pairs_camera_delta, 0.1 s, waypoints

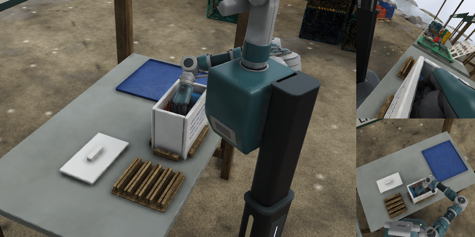R 33 3 1567, 6 92 39, -39 38 -84, 9, tips 15 29 124, 16 64 125, 6 43 69, -10 41 61, -22 40 56. Base. Camera 1063, 4 -81 -58

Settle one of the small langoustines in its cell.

position x=-2 y=+2 z=+1 rotation rx=-0.4 ry=-0.3 rz=+0.1 grip=-9 thumb thumb_x=+0 thumb_y=+4 thumb_z=-1 index index_x=+0 index_y=-4 index_z=-1 middle middle_x=+0 middle_y=+0 middle_z=+0 ring ring_x=+0 ring_y=+0 ring_z=+1 little little_x=+0 little_y=+0 little_z=+0 | base forward=+0 left=+0 turn_left=+0.0
